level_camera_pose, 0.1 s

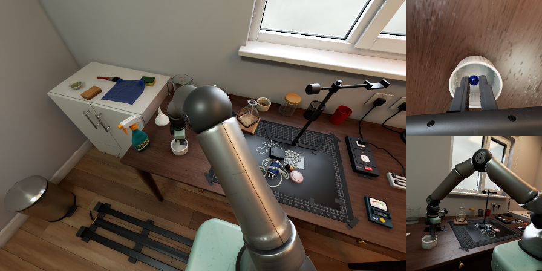R -109 689 500, 0 100 1, 9 1 -100, 14. Camera 755, 0 79 61, 100 0 0
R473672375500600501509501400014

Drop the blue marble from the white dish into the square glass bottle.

R480664378500600500509500400000
